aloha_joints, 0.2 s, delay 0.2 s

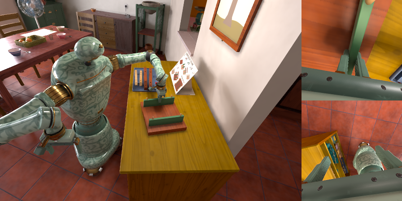R joints 153 88 -111 120 -133 146 -145, 386 -426 230, 0 0 -100, -86 -51 0, 110. L joints 115 54 -103 105 124 -100 -58, 528 275 85, 0 0 -100, -64 76 0, 15. Torso joints 185. Base. Camera 855 -600 851, -32 70 -64, 88 46 6
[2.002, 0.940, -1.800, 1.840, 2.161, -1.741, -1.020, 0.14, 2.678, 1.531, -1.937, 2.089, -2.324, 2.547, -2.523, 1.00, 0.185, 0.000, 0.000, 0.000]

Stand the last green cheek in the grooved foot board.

[1.966, 0.936, -1.803, 1.820, 2.136, -1.716, -1.036, 0.00, 2.678, 1.525, -1.937, 2.086, -2.320, 2.544, -2.519, 1.00, 0.185, 0.000, 0.000, 0.000]
